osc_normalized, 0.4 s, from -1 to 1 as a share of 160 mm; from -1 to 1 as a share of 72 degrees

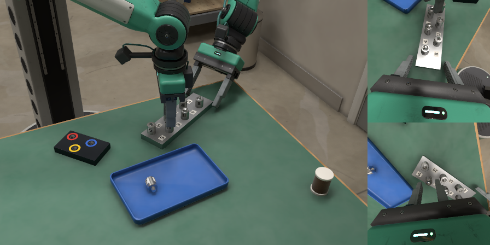R 703 17 57, 0 0 -100, -89 45 0, 31. L 642 151 21, 23 -67 -71, -94 -33 1, 75. Camera 1287 -364 594, -64 46 -62, 57 82 2

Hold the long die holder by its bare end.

[-0.002, -0.002, -0.002, 0.000, 0.000, 0.000, 0.43, -0.003, 0.000, -0.017, 0.000, 0.000, 0.000, -0.36]
